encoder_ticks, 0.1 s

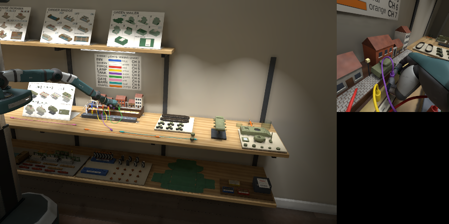R joints -51 85 45 -3 45, 551 652 60, -9 57 -82, 96 27 9, 1, tips 17 36 107, 18 58 108, 6 45 62. Torso joints 787. Base. Camera 1300 -1373 822, -12 93 -35, 99 15 4
1473,3018,2558,2012,2560,1,17,36,107,18,58,108,6,45,62,787,0,0,2048

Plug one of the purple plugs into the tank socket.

1472,3024,2552,2014,2563,0,18,45,102,20,51,104,6,45,62,787,0,0,2048
